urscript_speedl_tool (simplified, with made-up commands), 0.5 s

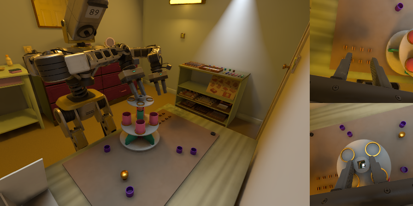R -51 286 633, 44 82 -37, -65 0 -76, 33. L 64 354 835, 29 91 -30, -72 0 -69, 40. Base. Camera 547, 3 46 89, 100 -6 0

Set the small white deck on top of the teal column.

right: speedl(in_tool([-0.033, 0.000, 0.047, 0.00, 0.00, 0.00]), a=5)
right: rq_move(192)
left: speedl(in_tool([0.000, 0.000, 0.000, 0.00, 0.00, 0.00]), a=5)
left: rq_move(162)
set_base([0.000, 0.000, 0.000])
